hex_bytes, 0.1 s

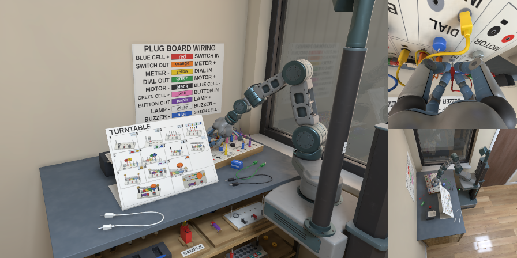R 92 529 1326, -54 80 27, -82 -43 -37, 17, tips 0 -18 158, 18 0 157, 0 18 157, -17 0 157. Base. Camera 610, 1 33 94, 100 -2 0

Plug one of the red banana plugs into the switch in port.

80B7F9819800800800FCA800800800800800800800800800800800800800800800
